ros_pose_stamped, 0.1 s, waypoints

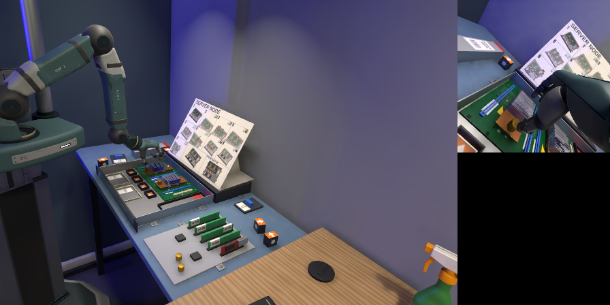R 184 493 917, 9 29 -95, 25 92 30, 41, tips 12 2 124, 15 75 125, 6 43 74. Base. Camera 1091 -450 1548, -45 80 -40, 85 52 9
pose: {position: {x: 0.1840, y: 0.4935, z: 0.9168}, orientation: {x: 0.132, y: 0.979, z: 0.152, w: 0.024}}
gripper: {position: 0.0415}
thumb: {thumb_x: 0.0124, thumb_y: 0.0023, thumb_z: 0.1243}
index: {index_x: 0.0149, index_y: 0.0746, index_z: 0.1253}
middle: {middle_x: 0.0063, middle_y: 0.0430, middle_z: 0.0737}
base: {forward: 0.0000, left: 0.0000, turn_left: 0.000}

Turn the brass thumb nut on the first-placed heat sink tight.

pose: {position: {x: 0.2013, y: 0.4897, z: 0.9207}, orientation: {x: 0.141, y: 0.977, z: 0.155, w: 0.024}}
gripper: {position: 0.0096}
thumb: {thumb_x: 0.0264, thumb_y: 0.0353, thumb_z: 0.1213}
index: {index_x: 0.0148, index_y: 0.0739, index_z: 0.1253}
middle: {middle_x: 0.0062, middle_y: 0.0430, middle_z: 0.0738}
base: {forward: -0.0001, left: 0.0000, turn_left: 0.001}
